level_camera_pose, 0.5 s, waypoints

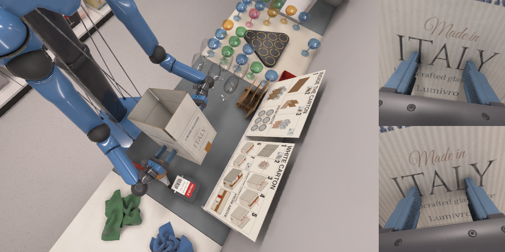R -36 904 175, 57 11 82, 68 -62 -39, 66. L 76 903 364, -43 10 -90, -68 62 39, 66. Base. Camera 1105, 7 94 32, 100 -7 0
R491726294557511582568438461066 L519726341457510410432562539066 B500500500

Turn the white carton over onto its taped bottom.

R487736294555517582582470451066 L514736339454517413418529549066
